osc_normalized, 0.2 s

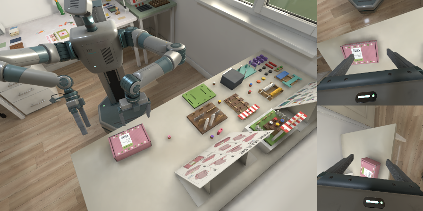R 624 -151 178, 64 8 -76, -76 -9 -65, 128. L 654 116 177, 2 -9 -100, -13 99 -9, 128. Base. Camera 1170 134 941, -59 13 -80, 29 95 -6

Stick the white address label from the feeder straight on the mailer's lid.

done
